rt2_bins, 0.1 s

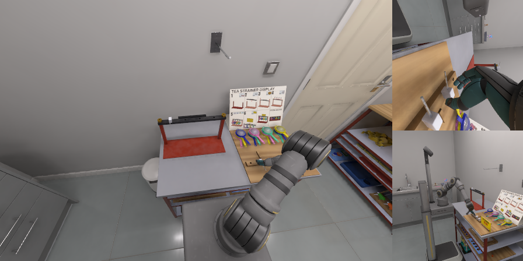R 346 -287 877, 58 0 -82, 1 100 0, 33, tips 13 17 104, 18 62 105, 4 62 105. Base. Head -8 47. Camera 18 147 1554, 68 -9 -73, -14 -99 0

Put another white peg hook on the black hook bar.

0 129 128 126 128 128 128 150 128 128 128 128 128 128 128 128 128 128 128 128 128 128
